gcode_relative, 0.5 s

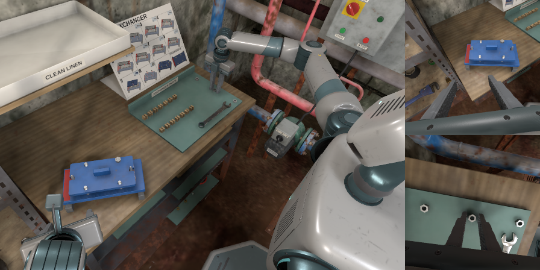R 585 -580 24, 0 0 -100, -99 15 0, 27. L 568 265 200, 52 -37 -77, -58 -82 0, 76. Base. Camera 231 381 848, 24 -61 -75, -87 -48 11

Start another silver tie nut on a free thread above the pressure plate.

T1 G91 G1 X0.1 Y1.4 Z2.8 A0.0 B0.0 C0.0 S9.1
